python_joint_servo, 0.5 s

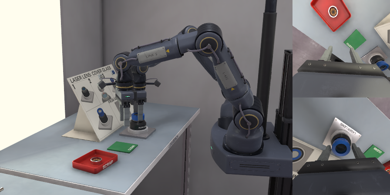R joints -20 48 13 77 -29 69 21, 510 2 86, 0 0 -100, -39 92 0, 68. L joints -2 29 -2 78 -20 74 29, 524 265 144, 0 0 -100, 39 -92 0, 58. Torso joints 477. Base. Camera 288 1562 569, 11 -96 -25, -99 -12 1
right.servo_j([-0.345, 0.832, 0.233, 1.349, -0.514, 1.203, 0.364])
right.gripper.move(0.068)
left.servo_j([-0.038, 0.509, -0.037, 1.368, -0.348, 1.286, 0.507])
left.gripper.move(0.058)
torso.move(0.477)
base.move(0.000, 0.000, 0.000)

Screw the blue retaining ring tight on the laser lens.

right.servo_j([-0.205, 0.876, 0.471, 1.344, -0.685, 1.271, -0.745])
